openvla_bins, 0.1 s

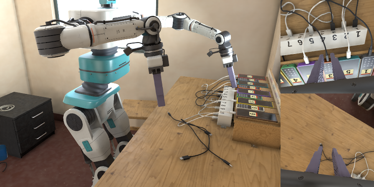R 73 26 860, 17 94 30, 4 -31 95, 30. L 505 -48 1309, 31 92 24, 36 -35 87, 21. Base. Camera 557, 0 -93 -37

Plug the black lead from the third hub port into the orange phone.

128 128 128 128 128 128 60 128 128 128 128 128 128 61 128 128 128
